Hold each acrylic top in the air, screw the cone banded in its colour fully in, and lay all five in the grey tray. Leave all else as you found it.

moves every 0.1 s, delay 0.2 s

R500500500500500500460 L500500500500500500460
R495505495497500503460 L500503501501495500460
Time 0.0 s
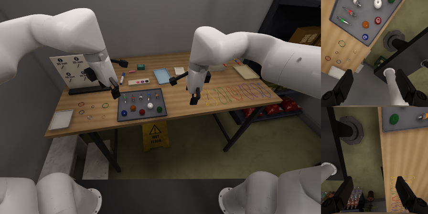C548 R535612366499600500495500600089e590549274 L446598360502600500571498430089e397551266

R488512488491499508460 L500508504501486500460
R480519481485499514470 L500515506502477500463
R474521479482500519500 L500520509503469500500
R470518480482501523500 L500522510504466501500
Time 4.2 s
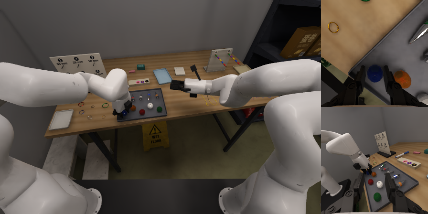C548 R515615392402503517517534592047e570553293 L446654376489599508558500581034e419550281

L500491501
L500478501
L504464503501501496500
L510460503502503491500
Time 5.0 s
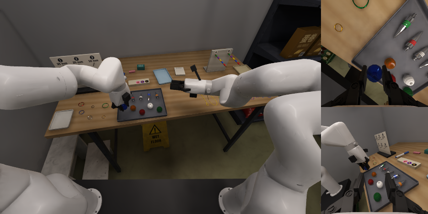C548 R515615392402503517517534592047e570553293 L450639378500599510561492579033e415549276

R490500500 L546480524498516459500
R491500501 L546480522500514457500
R492500500 L546479520502511456500
R492500500 L546479517505509454500e515511531
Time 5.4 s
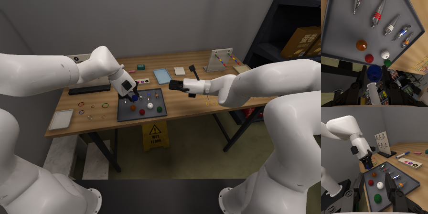C548 R513615392401503517517534592047e569553293 L465631386544590500569467564033e420550285

R492500500 L544479513508507453500
R493500501 L543479510511505453500
R491501500 L539479507514504456500
R490501500 L533483503516502461500
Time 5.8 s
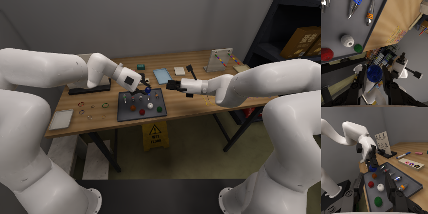C548 R510615392402503517517534592047e569553293 L483623393585552494547429553033e425554296

R492501500 L521488501513500472500
L510495500507499485500
hold
R500499500
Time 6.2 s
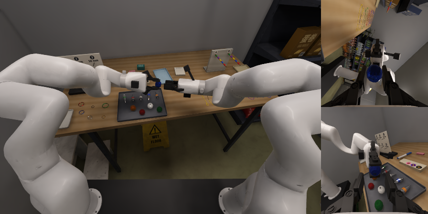C548 R507615392402503517517534592047e568553293 L496616394600506495507407536033e428558305

hold
hold
R499500500
R494500501
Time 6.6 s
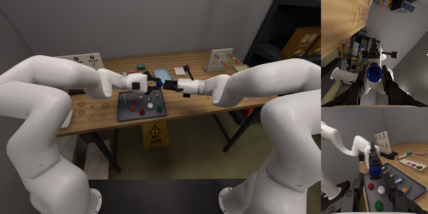C548 R507615392402503517517534592047e568553293 L496615394600501496502406534033e428559306

R488501502
R483501503
R483501503
R487500503
R491501501
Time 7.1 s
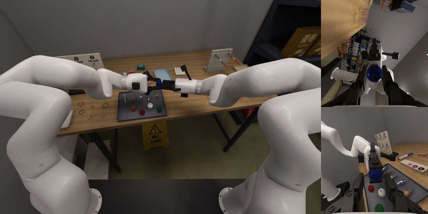C548 R503615393401503517517534592047e566554294 L496615394600501496503406534033e428559306

R495500501
hold
hold
hold
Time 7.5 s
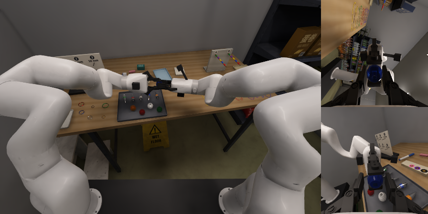C548 R499615393401503517517534592047e564554294 L496615394600501496503406534033e428559306

R501500500500500500460
R501500500500500500460
R501500500500500500460
R500500500500500500462
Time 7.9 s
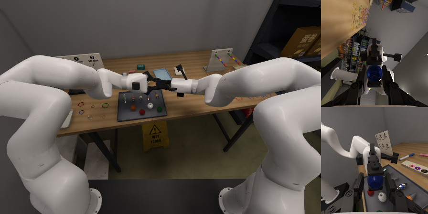C548 R499615393401503517517534592044e564554294 L496615394600501496503406534033e428559306

hold
hold
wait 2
L500501500500500500510
hold
